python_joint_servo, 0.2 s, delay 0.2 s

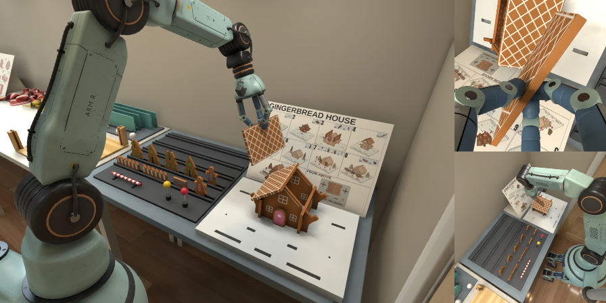R joints 19 14 87 -24 71 -76, 430 -255 266, -12 -41 -90, 38 82 -42, 4, tips 0 -14 146, 7 4 144, -6 5 144. Torso joints 226. Base. Camera -268 -434 573, 81 33 -49, 38 -92 1
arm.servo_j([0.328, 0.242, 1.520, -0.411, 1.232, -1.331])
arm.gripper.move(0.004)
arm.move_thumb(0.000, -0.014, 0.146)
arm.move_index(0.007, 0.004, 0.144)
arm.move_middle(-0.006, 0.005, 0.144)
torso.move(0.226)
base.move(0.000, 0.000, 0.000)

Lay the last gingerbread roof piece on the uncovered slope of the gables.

arm.servo_j([0.500, 0.233, 1.591, -0.465, 1.059, -1.641])
arm.gripper.move(0.000)
arm.move_thumb(0.000, 0.006, 0.134)
arm.move_index(0.002, -0.009, 0.137)
arm.move_middle(-0.003, -0.009, 0.138)
